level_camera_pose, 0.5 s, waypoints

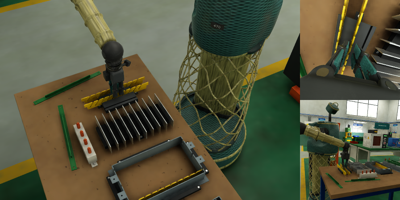R -150 1103 1011, 0 100 0, 45 0 -89, 18. Base. Camera 1166, 0 76 65, 100 0 0
R462776503500600500545500411018 B500500500

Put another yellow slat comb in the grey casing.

R462778503
